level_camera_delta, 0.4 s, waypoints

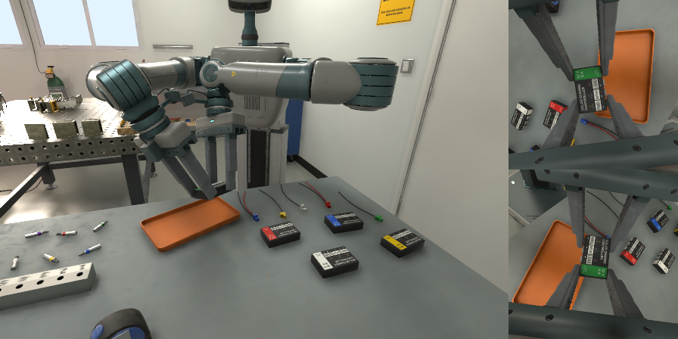R -116 283 519, 42 89 17, 77 -26 -58, 49. L -77 291 569, 4 93 -38, -77 27 58, 52. Camera 395, 0 40 92, 100 -1 0

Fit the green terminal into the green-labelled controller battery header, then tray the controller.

R500500500500500500490 L501499502500500500520
